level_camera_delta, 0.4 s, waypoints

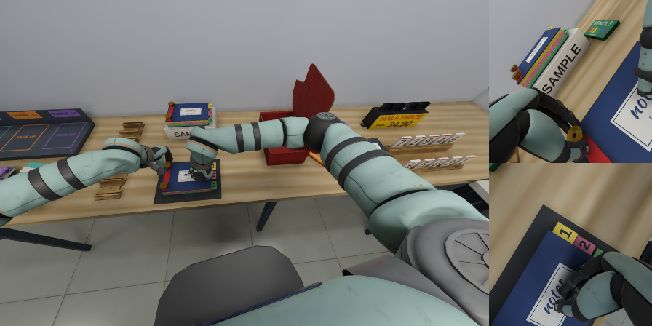R -162 494 293, -77 63 14, 61 78 -12, 4, tips 13 31 105, 18 48 105, 4 46 105. L -258 493 323, -1 100 -1, -8 -1 -100, 19, tips 13 -24 104, 17 -55 105, 4 -57 105. Base. Camera 545, 3 82 57, 100 -3 0

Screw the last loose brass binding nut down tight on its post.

R498508503501500501513t501500499i500501500m500525505 L498501501500598499482t502477491i500519493m500510496 B500500500
